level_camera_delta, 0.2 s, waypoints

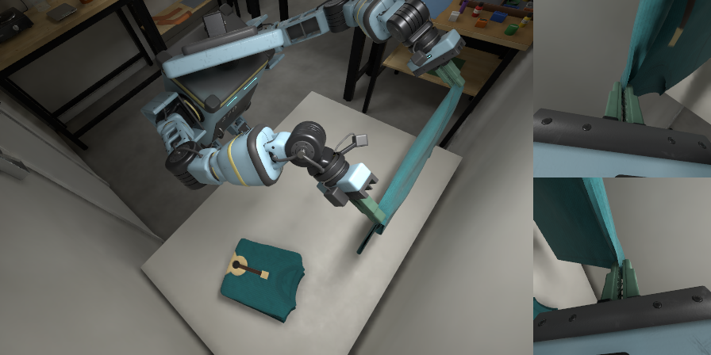R 156 511 191, 64 58 -50, 46 -81 -36, 4. L 430 508 542, 65 58 -50, -45 82 36, 4. Base. Camera 1726, -12 86 50, 99 13 0

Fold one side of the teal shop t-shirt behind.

R496515504501500502497 L495514504501500501498 B500500500
